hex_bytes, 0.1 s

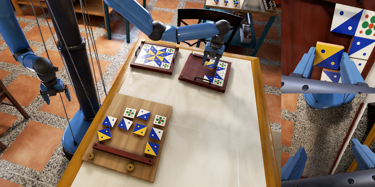R -417 771 650, 0 100 0, 98 0 21, 94. L 395 713 870, -1 100 -1, 91 1 -41, 51. Base. Camera 1793, 0 74 67, 100 -1 0

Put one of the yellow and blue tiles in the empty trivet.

80080080080080080000083A817841800800800851800800800
